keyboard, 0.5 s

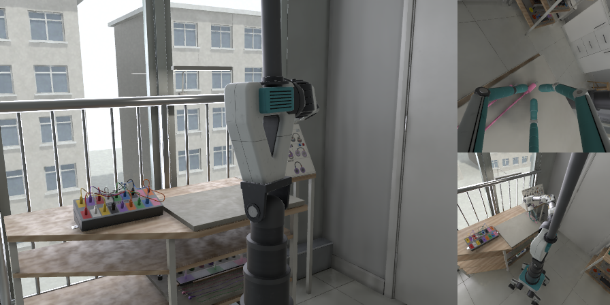R 211 475 1678, 38 71 -60, -54 -35 -76, 25, tips 0 -20 199, 16 9 199, -17 10 199. Base. Camera 533, 0 18 98, 100 1 0

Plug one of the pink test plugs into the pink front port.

> d7 f17 s10 k1 e6 l1 x6 thumb 0 2 0 index -1 -1 0 middle 2 -1 0
